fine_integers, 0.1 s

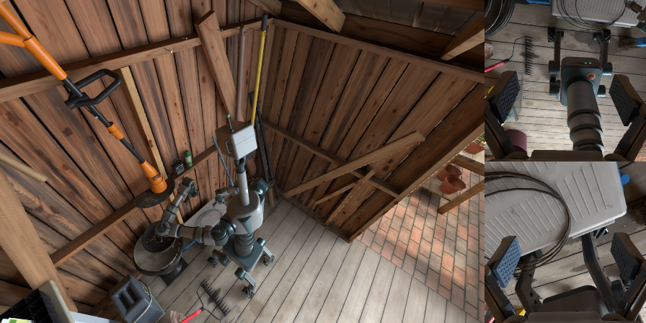R 439 -187 417, 0 3 -100, -49 -87 -3, 96. L 439 108 904, 0 0 -100, 0 -100 0, 96. Base. Camera -279 591 2241, 36 -57 -74, -81 -58 6
43940,-18700,41658,-30104,7882,79,9600,43905,10762,90364,31394,-9,-75,9600,0,0,0

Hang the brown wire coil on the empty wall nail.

41720,-18079,38397,-30359,7805,-146,9600,43922,10780,90310,31393,-3,-95,9600,-14,3,1
